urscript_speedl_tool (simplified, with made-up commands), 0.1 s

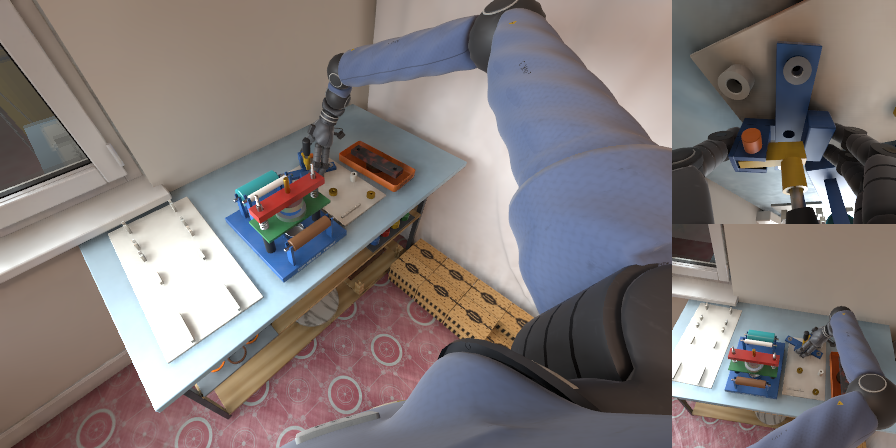R -101 680 859, -41 90 -16, 35 -1 -94, 102, tips 0 -63 177, 15 62 178, -15 62 178. Base. Camera 716, 0 76 65, 100 0 0

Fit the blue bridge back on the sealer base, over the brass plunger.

speedl(in_tool([-0.019, -0.002, -0.051, 0.00, 0.00, 0.00]), a=5)
rq_move(109)
set_thumb([0.000, 0.000, 0.000])
set_index([0.000, 0.000, 0.000])
set_middle([0.000, 0.000, 0.000])
set_base([0.000, 0.000, 0.00])
